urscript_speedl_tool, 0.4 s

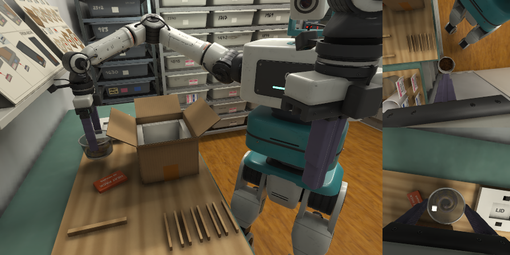R -345 372 673, 0 100 0, -25 0 97, 111. L 184 234 274, 0 100 0, 96 0 29, 0. Base. Camera 488, -2 45 89, 100 3 0

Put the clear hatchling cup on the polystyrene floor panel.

speedl(in_tool([0.022, 0.000, -0.215, 0.00, 0.00, 0.00]), a=5) # right
rq_move(45) # right
speedl(in_tool([0.000, 0.000, 0.000, 0.00, 0.00, 0.00]), a=5) # left
rq_move(255) # left
set_base([0.000, 0.000, 0.000])
